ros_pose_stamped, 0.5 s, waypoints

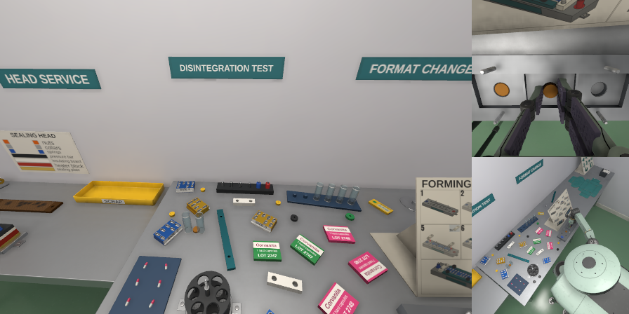R 480 -537 40, 0 0 -100, 10 -100 0, 22. Base. Camera 246 15 541, 86 14 -49, 16 -99 0
pose: {position: {x: 0.4805, y: -0.5371, z: 0.0404}, orientation: {x: -0.999, y: -0.048, z: 0.000, w: 0.001}}
gripper: {position: 0.0225}
base: {forward: 0.0000, left: 0.0000, turn_left: 0.000}

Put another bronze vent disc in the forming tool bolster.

pose: {position: {x: 0.4805, y: -0.5370, z: 0.0405}, orientation: {x: -0.999, y: -0.048, z: 0.000, w: 0.001}}
gripper: {position: 0.0378}
base: {forward: 0.0001, left: -0.0002, turn_left: 0.000}
